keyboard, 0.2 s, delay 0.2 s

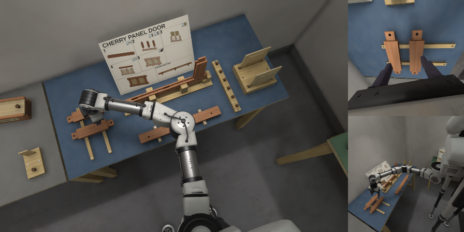R -369 1107 325, -22 97 2, 51 13 -85, 76. Base. Camera 1228, 0 96 28, 100 0 0

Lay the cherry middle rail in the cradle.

> a23 f12 w10 k4 e3 j2
